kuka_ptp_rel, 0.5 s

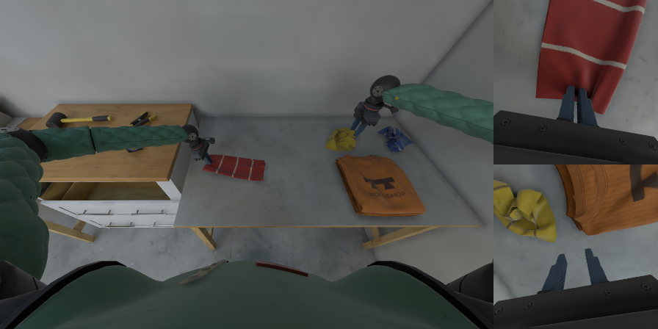R joints 74 70 -83 101 -97 83 -60, 737 -518 1021, 0 1 -100, -100 0 0, 32. L joints 72 50 -102 100 87 -55 -51, 711 210 818, -5 -30 -95, -99 16 0, 7. Torso joints 802. Base. Head 0 53. Camera 137 -2 1553, 60 0 -80, 0 -100 0

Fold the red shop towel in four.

R: PTP_REL {A1 -0.01, A2 -0.02, A3 0.01, A4 0.06, A5 -0.01, A6 0.00, A7 0.09}
L: PTP_REL {A1 1.15, A2 -0.08, A3 -0.25, A4 1.20, A5 -1.55, A6 -1.58, A7 2.18}
